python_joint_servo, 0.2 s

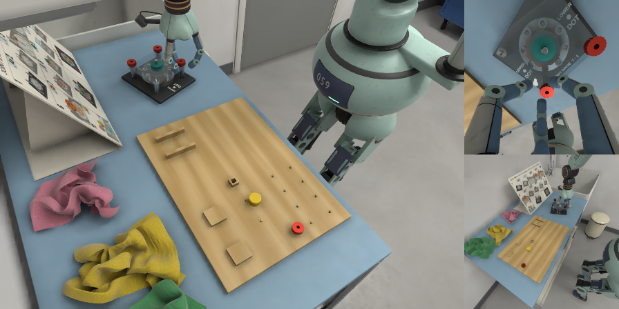R joints 26 34 105 6 35 120, 425 -220 65, 0 0 -100, -87 -49 0, 34, tips 0 -25 146, 24 6 147, -21 13 147. Torso joints 289. Base. Camera 740 479 606, -38 -52 -77, -85 53 6
arm.servo_j([0.460, 0.585, 1.841, 0.096, 0.605, 2.095])
arm.gripper.move(0.034)
arm.move_thumb(0.000, -0.025, 0.146)
arm.move_index(0.024, 0.006, 0.147)
arm.move_middle(-0.021, 0.013, 0.147)
torso.move(0.289)
base.move(0.000, 0.000, 0.000)

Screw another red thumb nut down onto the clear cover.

arm.servo_j([0.476, 0.585, 1.843, 0.101, 0.605, 2.076])
arm.gripper.move(0.032)
arm.move_index(0.021, 0.004, 0.145)
arm.move_middle(-0.022, 0.013, 0.147)
